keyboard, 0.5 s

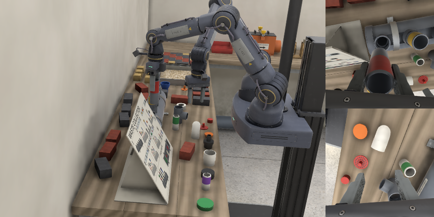R 191 692 1790, -1 100 0, -95 0 -32, 52. L -10 589 1665, 1 100 0, 32 0 95, 39. Base. Camera 859, 2 38 92, 100 -5 0

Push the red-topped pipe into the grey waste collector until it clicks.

R> d63 f73 s51 q33 z3 L> a9 f19 w9 x10
